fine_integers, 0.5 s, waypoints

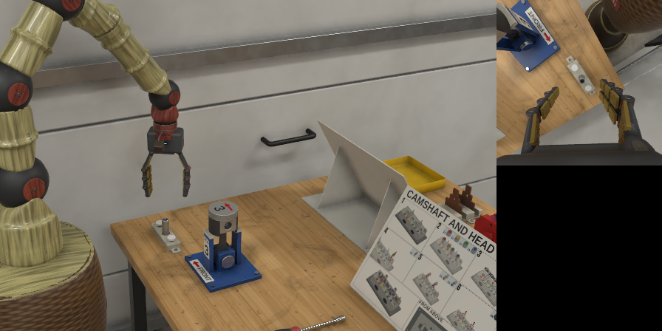R 438 144 160, -1 -1 -100, -86 52 0, 88. Base. Camera -174 -1505 1092, 42 80 -44, 89 -45 2
43762,14432,16043,15361,-27241,143,8828,0,0,0

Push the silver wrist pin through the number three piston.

43345,15214,10004,18098,-25600,-10,8826,1,-7,1
